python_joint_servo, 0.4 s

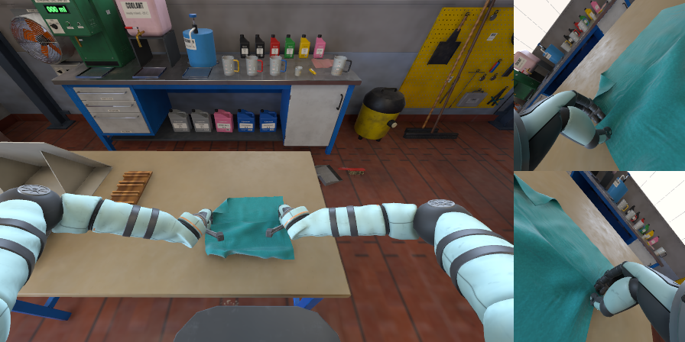R joints 55 37 -89 99 37 -76 116, 442 -92 860, 2 0 -100, 100 5 2, 5, tips 14 36 100, 18 50 103, 4 56 103. L joints 61 49 -101 107 35 -73 130, 424 171 861, 2 0 -100, -100 -6 -2, 17, tips 13 -28 102, 17 -56 104, 4 -59 104. Torso joints 371. Base. Head 0 45. Camera 86 1 1504, 69 0 -72, 0 -100 0
right.servo_j([0.965, 0.654, -1.548, 1.731, 0.654, -1.327, 2.023])
right.gripper.move(0.005)
right.move_thumb(0.014, 0.036, 0.100)
right.move_index(0.018, 0.050, 0.103)
right.move_middle(0.004, 0.056, 0.103)
left.servo_j([1.071, 0.847, -1.769, 1.874, 0.605, -1.279, 2.269])
left.gripper.move(0.017)
left.move_thumb(0.013, -0.028, 0.102)
left.move_index(0.017, -0.056, 0.104)
left.move_middle(0.004, -0.059, 0.104)
torso.move(0.371)
base.move(0.000, 0.000, 0.000)
head.move(0.002, 0.785)

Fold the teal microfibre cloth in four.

right.servo_j([0.966, 0.653, -1.547, 1.732, 0.659, -1.329, 2.021])
right.gripper.move(0.006)
right.move_thumb(0.014, 0.033, 0.102)
right.move_middle(0.004, 0.053, 0.104)
left.servo_j([1.071, 0.848, -1.769, 1.872, 0.607, -1.276, 2.266])
left.gripper.move(0.044)
left.move_thumb(0.013, -0.010, 0.105)
left.move_index(0.018, -0.065, 0.105)
left.move_middle(0.003, -0.068, 0.106)
